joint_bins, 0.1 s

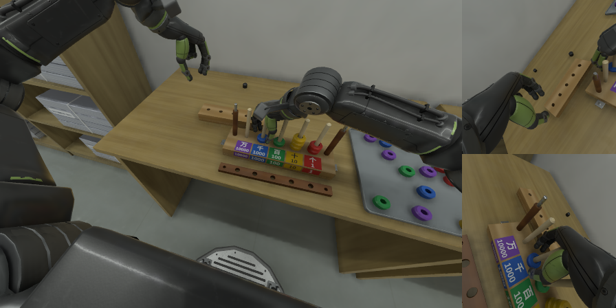R joints 89 24 -81 106 66 -70 44, 472 35 865, 1 1 -100, 76 65 1, 42, tips 14 18 125, 24 74 126, 6 75 125, -10 42 59, -22 41 53. L joints 113 59 -87 98 94 -73 17, 516 253 1001, 2 -2 -100, -91 42 -3, 32, tips 15 -23 124, 24 -70 125, 6 -71 126, -10 -40 66, -21 -40 59. Torso joints 260. Base. Camera 95 23 1222, 60 18 -78, 29 -96 0

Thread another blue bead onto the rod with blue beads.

129 128 129 128 129 127 128 110 128 128 128 128 128 128 128 128 128 128 128 128 127 128 127 128 128 128 128 128 128 128 85 128 128 128 128 128 128 128 128 128 128 128 128 128 128 128 128 128 128 128
